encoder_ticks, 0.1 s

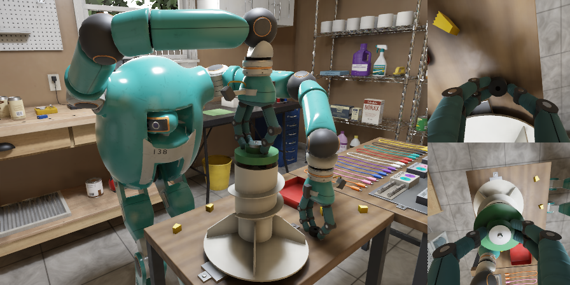R joints 136 36 -90 69 -66 90 61, 554 7 273, -1 0 -100, -100 0 1, 39, tips 0 -27 144, 12 27 146, -12 30 146. L joints 107 50 -94 73 -83 69 31, 602 177 20, 0 0 -100, 97 -25 0, 25, tips 0 22 145, 12 -21 147, -12 -19 146. Torso joints 389. Base. Camera 993 -393 459, -80 53 -29, 56 83 -3
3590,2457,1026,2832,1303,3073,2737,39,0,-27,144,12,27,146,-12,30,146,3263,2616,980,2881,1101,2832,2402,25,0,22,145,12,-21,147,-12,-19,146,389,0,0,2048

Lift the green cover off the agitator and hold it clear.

3617,2453,1039,2795,1316,3113,2720,24,0,4,131,12,2,137,-12,0,136,3261,2616,979,2880,1101,2831,2403,28,0,24,145,12,-24,147,-12,-21,146,389,0,0,2048
